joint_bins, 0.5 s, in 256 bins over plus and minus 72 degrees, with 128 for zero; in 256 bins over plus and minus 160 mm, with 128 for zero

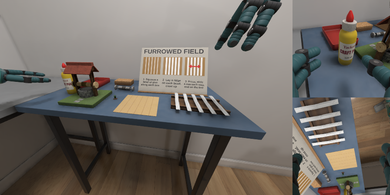R joints 84 84 -39 121 104 -88 -94, 435 -223 1010, 13 23 -96, -90 44 -1, 126, tips 0 -75 146, 12 74 147, -12 74 147. L joints 81 86 -95 77 -142 -38 -40, 636 389 890, 73 -62 -29, -65 -76 0, 68, tips 0 43 146, 12 -42 147, -12 -42 147. Torso joints 424. Base. Head -5 25. Camera 193 -8 989, 90 -8 -42, -9 -100 0

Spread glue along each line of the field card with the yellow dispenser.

128 128 128 128 128 128 128 255 128 128 128 128 128 128 128 128 128 127 114 132 123 132 136 122 113 128 122 128 128 133 128 128 133 128 128 128 128 128 128 128
